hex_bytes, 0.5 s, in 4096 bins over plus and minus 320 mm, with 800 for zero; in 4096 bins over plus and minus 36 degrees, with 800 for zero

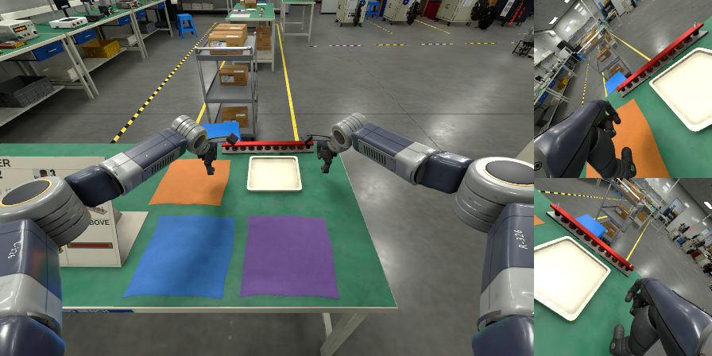R 186 508 613, 0 100 1, -4 -1 100, 27, tips 17 18 106, 17 76 108, 6 43 74, -10 40 66, -21 39 59. L -181 506 605, -1 100 3, 4 3 -100, 28, tips 16 -17 106, 16 -76 108, 6 -44 74, -10 -40 66, -22 -39 59. Base. Head 0 43. Camera 610, 0 68 73, 100 0 0

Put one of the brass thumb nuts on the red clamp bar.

80080D80B800800800B788008008008008008008008008008008008008008008008007F380B800800800B648008008008008008008008008008008008008008008007EF800800800800
